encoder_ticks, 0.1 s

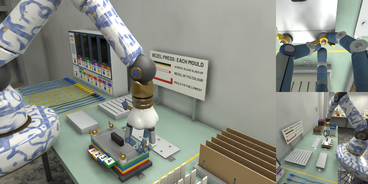R joints 19 38 -26 108 26 40 -35, 404 -280 79, 0 2 -100, 90 -44 0, 12, tips 0 -11 144, 25 4 147, -5 3 141. Torso joints 574. Base. Camera 97 -732 473, 51 78 -35, 83 -55 -2
2263,2480,1750,3282,2345,2503,1654,12,0,-11,144,25,4,147,-5,3,141,574,0,0,2048

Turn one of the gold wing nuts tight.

2274,2480,1766,3276,2328,2502,1609,0,0,-7,142,0,3,139,-4,3,140,574,0,0,2048
